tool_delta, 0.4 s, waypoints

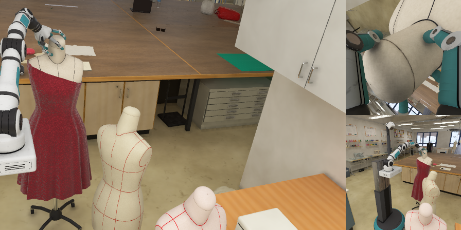R -585 712 2047, 51 71 49, -74 7 67, 106, tips 0 -63 147, 59 -19 147, 38 53 147, -32 45 146, -62 -21 147. Camera 2149, 7 46 89, 99 -15 0

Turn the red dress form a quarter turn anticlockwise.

R499499501500500499483t500528495i459514489m475465491r524467487l541514491
